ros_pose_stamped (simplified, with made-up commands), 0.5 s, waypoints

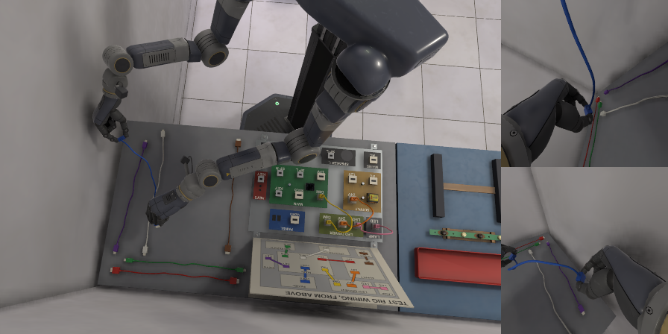R 631 -123 181, 4 53 -85, 100 -8 0, 8, tips 15 31 124, 15 62 126, 7 45 64, -10 42 57, -22 42 52. L 675 148 106, 55 26 -79, -83 28 -49, 7, tips 15 -31 124, 15 -62 126, 7 -44 64, -10 -43 57, -21 -41 52. Base. Camera 495 389 1206, -14 -20 -97, -83 55 1
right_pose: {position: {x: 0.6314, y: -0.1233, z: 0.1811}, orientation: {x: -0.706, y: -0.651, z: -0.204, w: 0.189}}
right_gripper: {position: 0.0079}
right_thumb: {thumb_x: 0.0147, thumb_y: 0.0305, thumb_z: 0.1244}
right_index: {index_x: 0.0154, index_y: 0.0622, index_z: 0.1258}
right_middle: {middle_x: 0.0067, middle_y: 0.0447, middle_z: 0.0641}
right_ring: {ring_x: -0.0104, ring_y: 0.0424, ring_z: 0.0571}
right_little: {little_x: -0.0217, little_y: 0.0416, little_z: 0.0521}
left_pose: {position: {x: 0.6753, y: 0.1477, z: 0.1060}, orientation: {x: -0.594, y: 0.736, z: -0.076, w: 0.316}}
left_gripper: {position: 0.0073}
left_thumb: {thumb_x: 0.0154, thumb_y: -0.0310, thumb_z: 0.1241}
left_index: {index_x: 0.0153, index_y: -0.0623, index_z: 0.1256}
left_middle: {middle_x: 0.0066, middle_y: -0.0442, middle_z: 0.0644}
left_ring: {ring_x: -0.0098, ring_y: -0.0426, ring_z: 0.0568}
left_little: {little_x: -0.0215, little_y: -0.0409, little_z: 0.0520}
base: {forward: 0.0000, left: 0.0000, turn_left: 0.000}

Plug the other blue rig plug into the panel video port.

right_pose: {position: {x: 0.6311, y: -0.1238, z: 0.1814}, orientation: {x: -0.706, y: -0.651, z: -0.204, w: 0.189}}
right_gripper: {position: 0.0000}
right_thumb: {thumb_x: 0.0156, thumb_y: 0.0376, thumb_z: 0.1226}
right_index: {index_x: 0.0164, index_y: 0.0551, index_z: 0.1238}
right_middle: {middle_x: 0.0067, middle_y: 0.0448, middle_z: 0.0648}
right_ring: {ring_x: -0.0104, ring_y: 0.0423, ring_z: 0.0580}
right_little: {little_x: -0.0210, little_y: 0.0416, little_z: 0.0527}
left_pose: {position: {x: 0.6711, y: 0.1435, z: 0.1102}, orientation: {x: -0.640, y: 0.699, z: -0.095, w: 0.305}}
left_gripper: {position: 0.0000}
left_thumb: {thumb_x: 0.0155, thumb_y: -0.0379, thumb_z: 0.1231}
left_index: {index_x: 0.0164, index_y: -0.0550, index_z: 0.1238}
left_middle: {middle_x: 0.0066, middle_y: -0.0445, middle_z: 0.0652}
left_ring: {ring_x: -0.0098, ring_y: -0.0426, ring_z: 0.0578}
left_little: {little_x: -0.0209, little_y: -0.0401, little_z: 0.0529}
